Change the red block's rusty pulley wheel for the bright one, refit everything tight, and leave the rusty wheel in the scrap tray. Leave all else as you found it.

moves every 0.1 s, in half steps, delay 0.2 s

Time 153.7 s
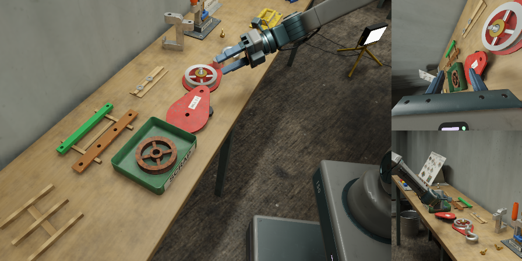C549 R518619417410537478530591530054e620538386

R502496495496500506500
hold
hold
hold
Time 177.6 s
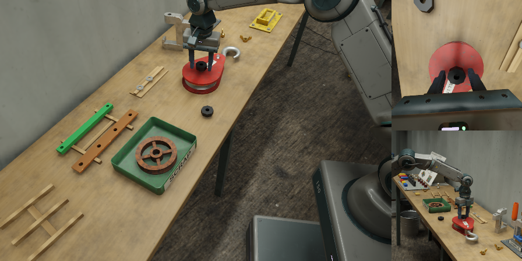C549 R505641442500600500401500513050e568553388

R500500500499382498500
R500500500499382498500e520516520
R503500501497382499500
R502502499497382499500
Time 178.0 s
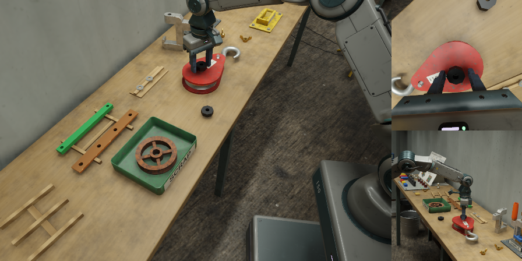C549 R505641442500600500424500435050e572555392

R497500499499382498500
R500500500499382498500e518516519
R500502500499382498500
R503502501499382498500
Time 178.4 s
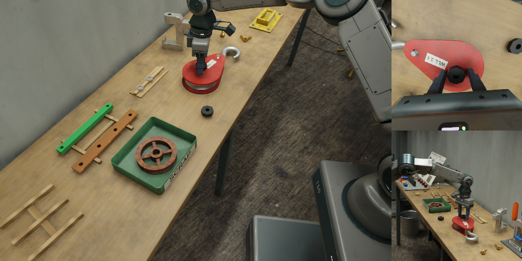C549 R505641442500600500497500400050e576558396

R499502498499382498500e517520517
R499500498497382499500
R500500500497382499500
R500500500500382500500
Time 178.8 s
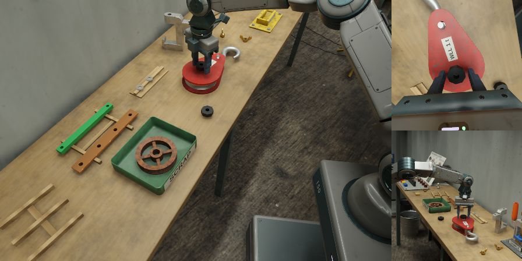C549 R505641442500600500572500431050e579562400

R500500500500388500500e514520514
R503500501499420498500
R501500502499456498500
R499500498500484500500
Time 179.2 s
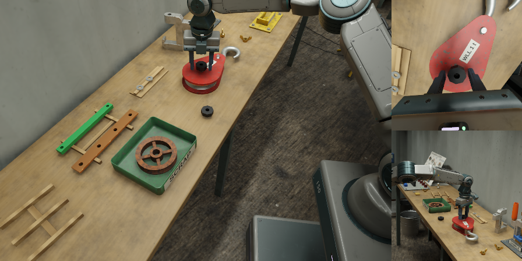C549 R505641443500600500600500503050e582566403

hold
hold
R500500500500500500460
R500500500500500500460
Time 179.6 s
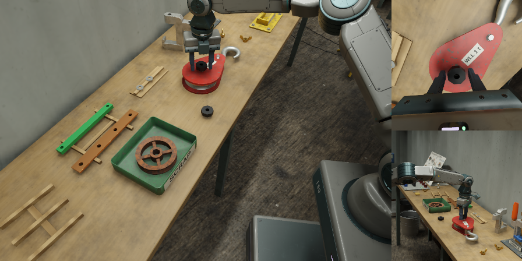C549 R505641443500600500599500515050e582567403

R500500500500500500460
hold
R500500500500508500500
R500500500500546500500
R500500500501588502500
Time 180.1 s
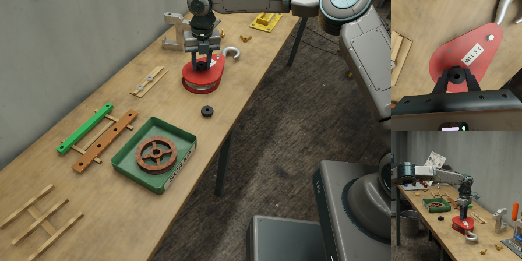C549 R505641443500600500599500515036e582567403

R500498500501612502500e491482488
R500498500501618502500
R500498500503620501500
R500498500503620503500
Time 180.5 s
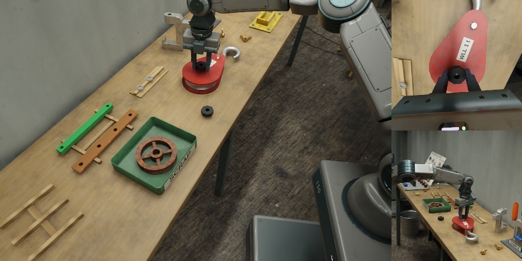C549 R505641442500600500594499465036e580565402

R500498500503618503500e492480486
R500498500503618501500
R500496500503618501500
R501496497504618500500
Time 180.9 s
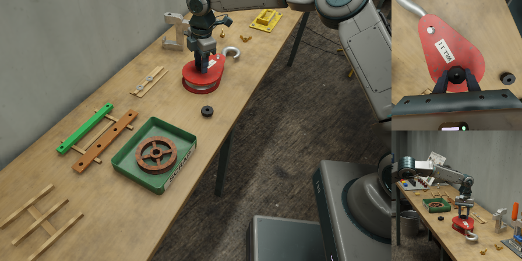C549 R505641443500600499536499407036e578561399

R501496497504618500500
R501496497504618500500e486480480
R501496497504618500500
R501496497503618501500
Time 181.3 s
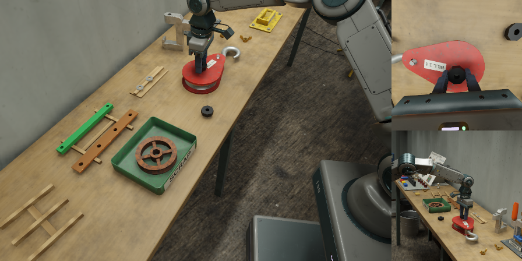C549 R505641443500600499456499410036e574558395

R500496496502618499500
R499496496502618499500e480488480
R499494496503620501500
R499494496503620501500
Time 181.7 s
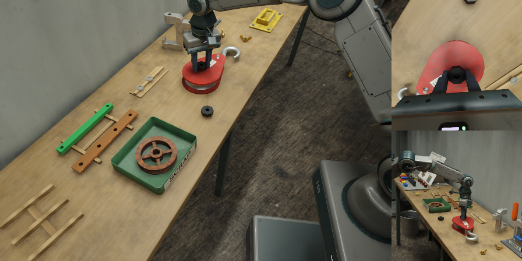C549 R505642443500600499404500473036e571555391

R499494496503618501500
R497494497503618501500
R496494495503618501500e481490479
R496494495503618501500
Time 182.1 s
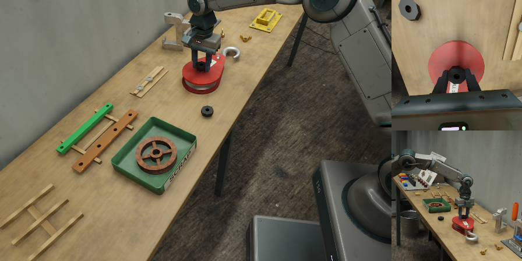C549 R505642443500600499415500553036e566553387

R496494495503618501500
R494494496503618501500
R494492496503618501500
R495492498503610503500
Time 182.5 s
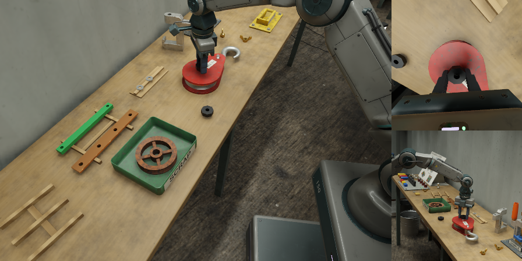C549 R506642443501600499483501599036e562552384

R495492498504578500500e490494485
R495492498504542500500e496494489
hold
hold
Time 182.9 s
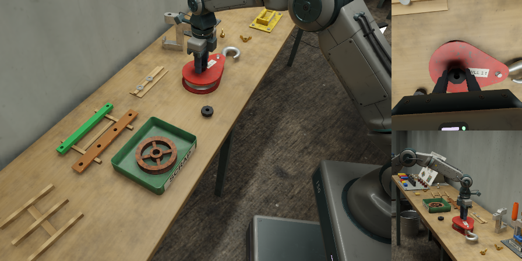C549 R506642443500600499553501585036e558552380

hold
R495492498503500501514
hold
hold
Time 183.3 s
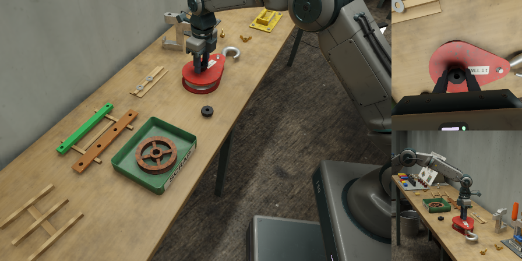C549 R505642443500600499559501581036e558552380

hold
R500502500500474500500
R503500501499430498500
R503500503499396498500
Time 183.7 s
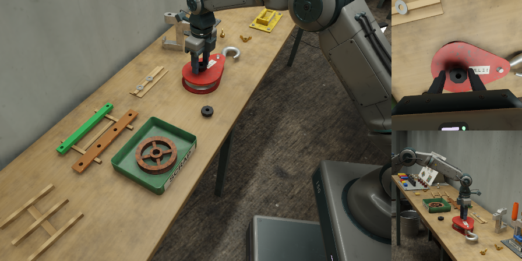C549 R505641442500600500559500581050e558551379

R503500501499384498500
R500500500500382500500e526502522
R499502498499382498500
R500500500499382498500
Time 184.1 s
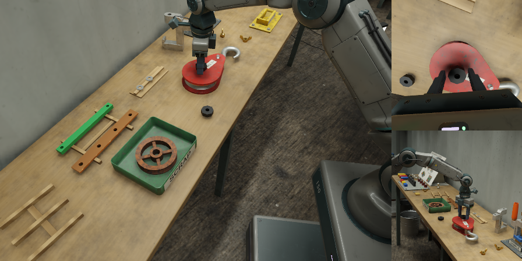C549 R505641443500600500501500600050e561551382

R499500498499382498500
R500500500499382498500e526508524
R503502501499382498500
R501502502497382499500
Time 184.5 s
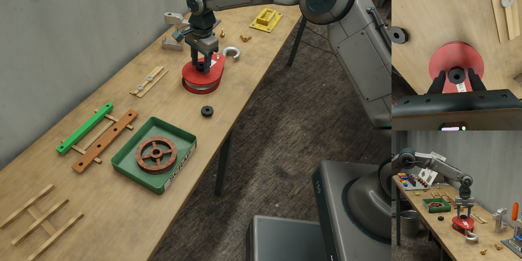C549 R505641442500600500427500568050e565552386

R499500498497382499500
R500500500499382498500
R502500499499382498500e523512521
R500500500499382498500
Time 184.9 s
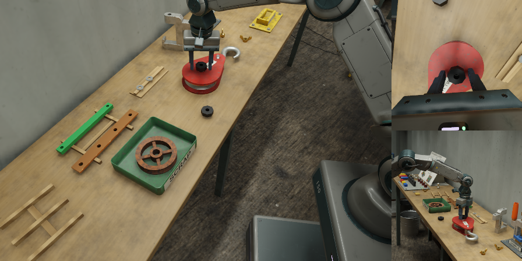C549 R505641443500600500400500491050e570554390

R501500502497382499500
R500502500497382499500
R500500500499382498500
R500500500500382500500e520518520
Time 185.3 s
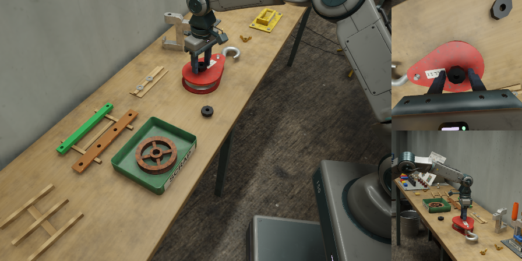C549 R505641443500600500440500420050e574557394

R499502498499382498500
R502502499499382498500
R500500500499382498500
R502500499497382499500e518522519
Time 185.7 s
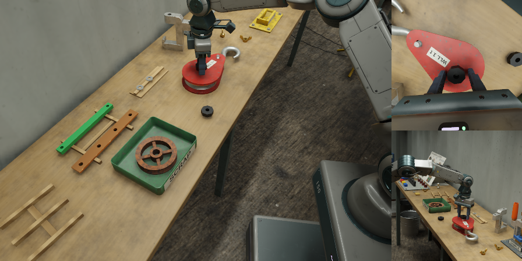C549 R505641443500600500519500402050e577560398

R500500500497382499500
R500502500499382498500
R500500500500382500500
R500500500498402501500e512520515
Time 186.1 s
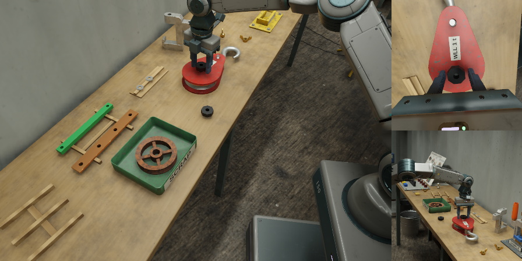C549 R505641443500600500585500448050e580564401

R501500502500438500500
R500502500500472500500
R499500498500490500500
hold
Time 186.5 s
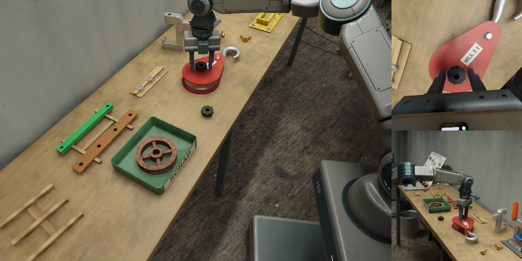C549 R505641443500600500599500512050e582567404

hold
R499500498500502500460
R499500498500500500460
R500500500500500500460
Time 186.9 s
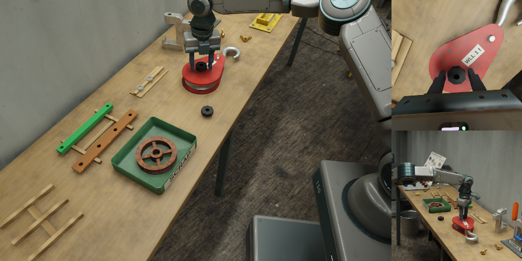C549 R505641443500600500599500516050e583568404

R500498500500500500490
R500498500500526500490
R500498500500570500490
R500498500502604499500e489484489
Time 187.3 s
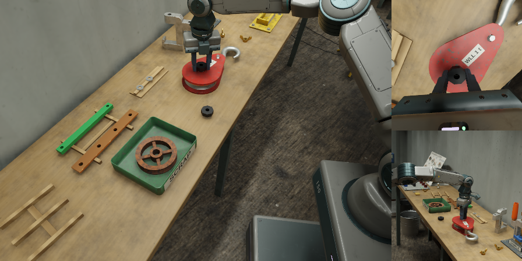C549 R505641442500600500599500515036e582568404

R500498500503616501500
R500498500503618501500
R500498500503618501500
R500498500503618501500
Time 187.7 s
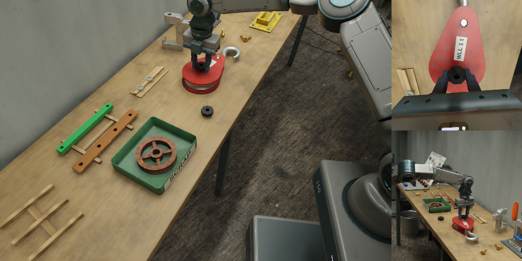C549 R505642442500600499585500447036e581565402

R502496499503618501500e489480483
R502496499504618500500
R502496499504618500500
R502496499504618500500e487478482
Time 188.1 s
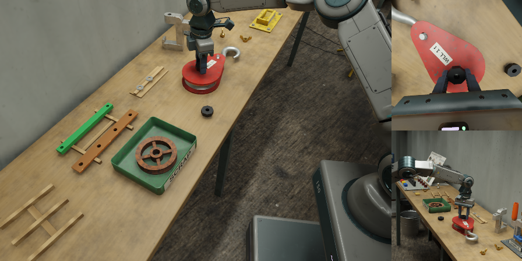C549 R505642443500600499518499402036e577561398

R501496497504618500500
R501496497504618500500
R501496497504618500500
R501494497502618499500e481486479
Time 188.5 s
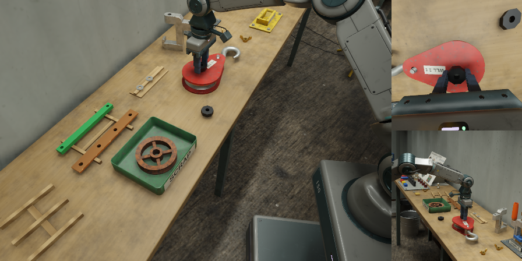C549 R505642443499600499439499421036e574558395

R501494497502620499500
R499494496502620499500
R499494496503618501500
R499494496503618501500e481488479
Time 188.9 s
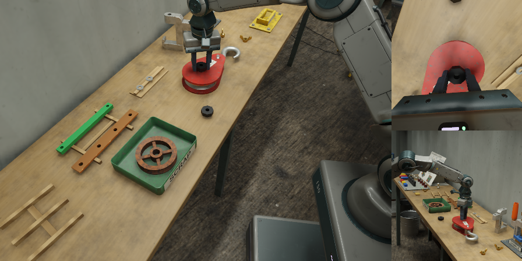C549 R505642443500600499400500492036e571555391

R499494496503618501500
R499494496503618501500
R497494497503618501500
R497492497503618501500
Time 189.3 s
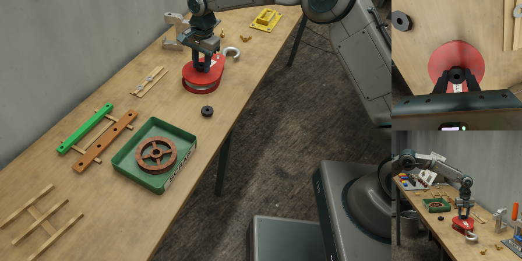C549 R505642443500600499427501569036e566553387

R497492497503618501500e481490479
R497492497503618501500e482492481
R497492497503618501500e481492477
R495492498504596500500e481494479
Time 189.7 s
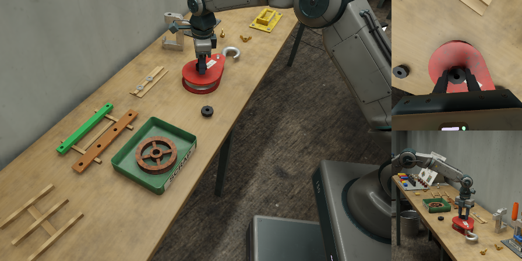C549 R505642443501600499502501600036e562552383

R495492498504560500500e488494485
R495492498504528500500e494494489
Re497496493
hold
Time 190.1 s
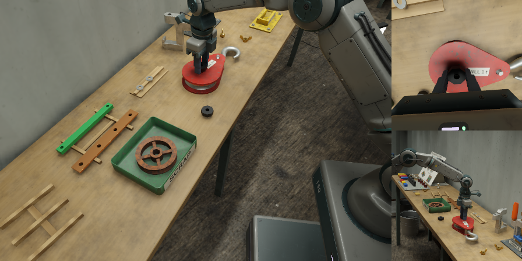C549 R505643443500600499557501582036e558552381

hold
hold
R495492498503498501514
hold
hold
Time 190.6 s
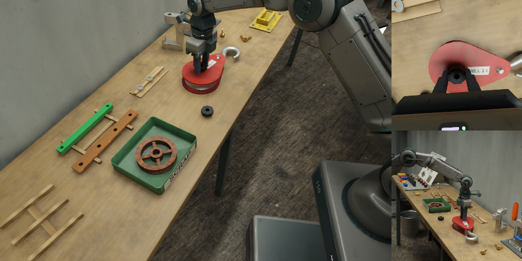C549 R505643443500600499559501581036e558552380

hold
R503502501502474499500
R503500501499430498500
R503500501499396498500
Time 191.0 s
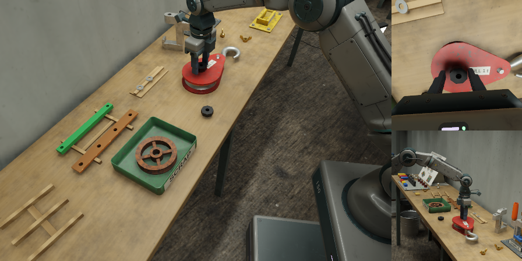C549 R504642442500600500557500582050e558551380

R501502502499384498500
R503500501499382498500
R499500498499382498500e526504522
R500500500499382498500
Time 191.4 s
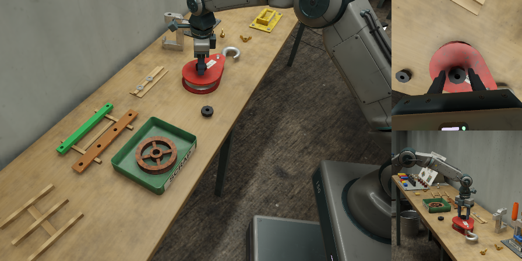C549 R505642443500600500489500599050e561552382

R500502500497382499500
R500500500497382499500
R500500500499382498500
R502500499500382500500e525506520
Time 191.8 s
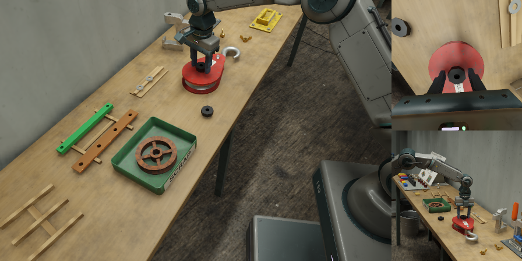C549 R505642442500600500419500559050e566553386

R502500499499382498500
R501500502499382498500
R498502501499382498500e521516522
R500502500497382499500
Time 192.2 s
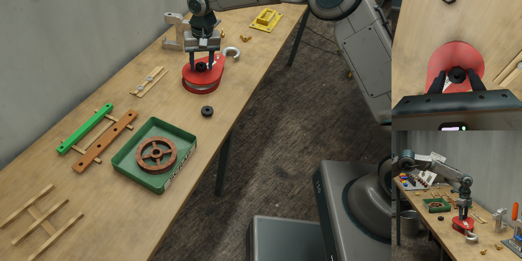C549 R505642443500600500402500480050e570554390

R503500501497382499500
R500500500499382498500
R499500498499382498500e518516519
R502502499499382498500
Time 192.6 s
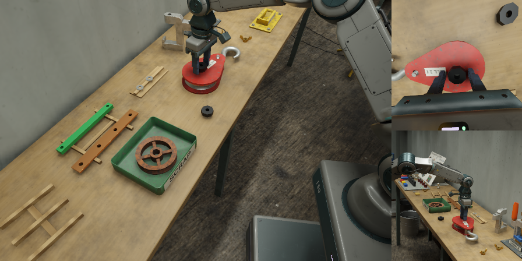C549 R505642443500600500449500414050e574557395

R500502500499382498500
R499500498499382498500
R499500498497382499500e517522517
R503500501497382499500
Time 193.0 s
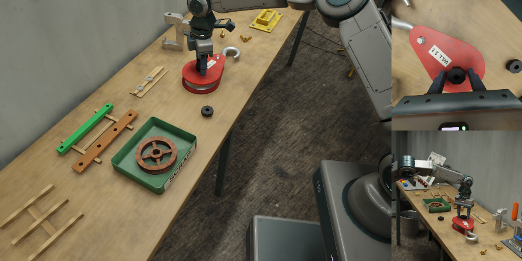C549 R505642442500600500530500405050e577560398

R501500502500382500500
R500500500500382500500e515520516
R499502498499382498500
R500502500499402498500
